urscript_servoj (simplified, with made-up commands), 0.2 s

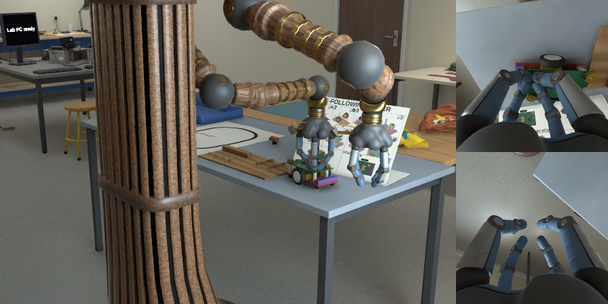R joints 99 77 -119 129 61 -76 47, 390 -469 900, 0 0 -100, 99 -17 0, 38, tips 0 -29 179, 29 0 179, 0 29 179, -29 0 179. L joints -99 56 95 97 -56 -90 -51, 473 -175 860, 0 0 -100, -62 78 0, 9, tips 0 13 179, 15 0 178, 1 -16 179, -14 0 178. Torso joints 443. Base. Camera -1030 -1512 1467, 61 74 -27, 77 -64 -1
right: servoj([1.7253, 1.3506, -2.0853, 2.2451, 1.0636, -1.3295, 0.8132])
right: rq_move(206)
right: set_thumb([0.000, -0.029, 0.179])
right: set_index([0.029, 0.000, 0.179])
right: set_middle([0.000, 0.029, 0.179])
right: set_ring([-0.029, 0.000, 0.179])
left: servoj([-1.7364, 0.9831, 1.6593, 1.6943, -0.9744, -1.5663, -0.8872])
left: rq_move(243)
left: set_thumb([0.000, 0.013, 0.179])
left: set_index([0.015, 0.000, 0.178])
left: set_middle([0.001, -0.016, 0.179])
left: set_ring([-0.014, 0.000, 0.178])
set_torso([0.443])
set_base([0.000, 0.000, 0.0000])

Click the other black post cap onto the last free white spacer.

right: set_thumb([0.000, -0.029, 0.178])
right: set_middle([0.000, 0.028, 0.179])
left: servoj([-1.7347, 0.9812, 1.6600, 1.6885, -0.9725, -1.5630, -0.8845])
left: rq_move(255)
left: set_thumb([0.000, 0.004, 0.173])
left: set_index([0.003, 0.001, 0.171])
left: set_middle([0.001, -0.002, 0.171])
left: set_ring([-0.002, -0.001, 0.171])
